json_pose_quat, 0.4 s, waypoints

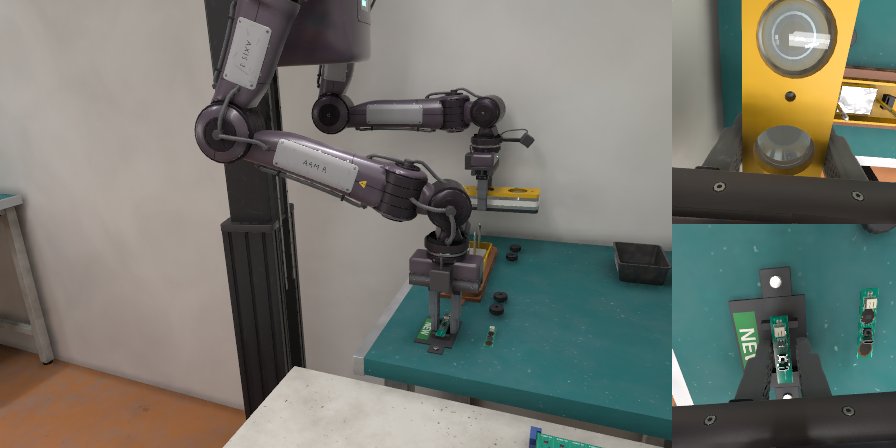R 285 -226 19, 0 0 -100, 98 -22 0, 20. L 375 189 115, 0 0 -100, -22 -98 0, 56. Base. Camera 278 -992 446, -21 93 -31, 98 20 -5
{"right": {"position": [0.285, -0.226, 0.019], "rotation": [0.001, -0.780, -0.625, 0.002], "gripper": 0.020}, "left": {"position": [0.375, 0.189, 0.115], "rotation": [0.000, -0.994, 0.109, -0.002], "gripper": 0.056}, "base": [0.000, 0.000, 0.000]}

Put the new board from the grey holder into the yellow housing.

{"right": {"position": [0.285, -0.226, 0.022], "rotation": [0.001, -0.780, -0.625, 0.001], "gripper": 0.009}, "left": {"position": [0.374, 0.189, 0.116], "gripper": 0.046}}
